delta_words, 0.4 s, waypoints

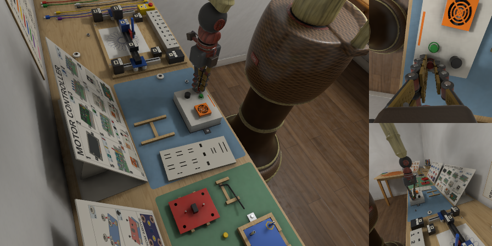R 120 683 664, 0 100 -1, -79 -1 -61, 12. Base. Camera 755, 8 81 58, 99 -10 0

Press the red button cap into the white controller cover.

R right 2 down 10 away 1 tipaway 0 close 5 B500500500
